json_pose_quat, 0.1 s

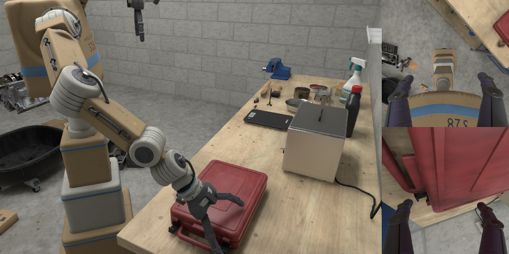R 396 -713 56, 61 -20 -77, 66 67 35, 126, tips 0 -75 146, 0 74 146. L 282 -35 445, 0 0 -100, 0 -100 0, 126, tips 0 75 146, 0 -74 147. Camera 149 -1197 609, 25 86 -44, 96 -29 -1
{"right": {"position": [0.396, -0.713, 0.056], "rotation": [0.339, 0.407, 0.847, 0.043], "gripper": 0.126, "thumb": [0.000, -0.075, 0.146], "index": [0.000, 0.074, 0.146]}, "left": {"position": [0.282, -0.035, 0.445], "rotation": [0.001, -1.000, 0.000, 0.001], "gripper": 0.126, "thumb": [0.000, 0.075, 0.146], "index": [0.000, -0.074, 0.147]}}

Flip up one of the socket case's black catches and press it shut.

{"right": {"position": [0.400, -0.709, 0.052], "rotation": [0.344, 0.411, 0.842, 0.061]}, "left": {"position": [0.282, -0.034, 0.445], "rotation": [0.001, -1.000, 0.000, 0.000]}}
